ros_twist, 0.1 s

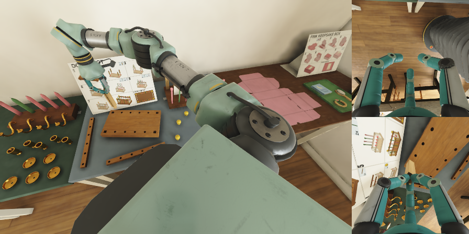R 645 -125 206, 0 0 -100, -71 71 0, 2, tips 0 -10 146, 8 4 146, -8 4 146. L 340 371 324, 0 0 -100, 0 -100 0, 38, tips 0 27 147, 23 -14 147, -23 -13 147. Base. Head -46 54. Camera 77 -50 607, 40 -42 -81, -72 -70 0

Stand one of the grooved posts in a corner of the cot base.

right_twist: {linear: {x: 0.010, y: 0.039, z: -0.066}, angular: {x: -0.09, y: 0.01, z: -0.04}}
right_gripper: {position: 0.000}
right_thumb: {thumb_x: 0.000, thumb_y: 0.000, thumb_z: 0.000}
right_index: {index_x: 0.000, index_y: 0.000, index_z: 0.000}
right_middle: {middle_x: 0.000, middle_y: 0.000, middle_z: 0.000}
left_twist: {linear: {x: 0.000, y: 0.000, z: 0.000}, angular: {x: 0.00, y: 0.00, z: 0.00}}
left_gripper: {position: 0.038}
left_thumb: {thumb_x: 0.000, thumb_y: 0.000, thumb_z: 0.000}
left_index: {index_x: 0.000, index_y: 0.000, index_z: 0.000}
left_middle: {middle_x: 0.000, middle_y: 0.000, middle_z: 0.000}
cmd_vel: {linear: {x: 0.000, y: 0.000}, angular: {z: 0.00}}
head: {pan: 0.00, tilt: 0.00}
